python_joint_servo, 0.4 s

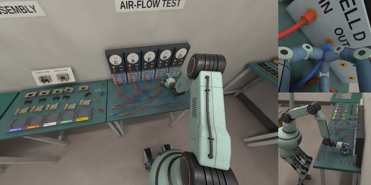R joints 20 51 105 -23 -57 70, 642 -168 44, 94 -1 -35, 17 -87 47, 3, tips 0 -11 133, 5 3 130, -10 5 133. Torso joints 254. Base. Head -10 54. Camera 43 198 693, 58 -10 -81, -17 -98 0
arm.servo_j([0.348, 0.896, 1.834, -0.404, -0.986, 1.213])
arm.gripper.move(0.003)
arm.move_thumb(0.000, -0.011, 0.133)
arm.move_index(0.005, 0.003, 0.130)
arm.move_middle(-0.010, 0.005, 0.133)
torso.move(0.254)
base.move(0.000, 0.000, 0.000)
head.move(-0.175, 0.943)

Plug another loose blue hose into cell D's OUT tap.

arm.servo_j([0.330, 0.926, 1.738, -0.401, -0.926, 1.235])
arm.gripper.move(0.000)
arm.move_thumb(0.000, -0.003, 0.129)
arm.move_index(-0.002, -0.001, 0.128)
arm.move_middle(0.000, 0.000, 0.128)
head.move(-0.177, 0.940)
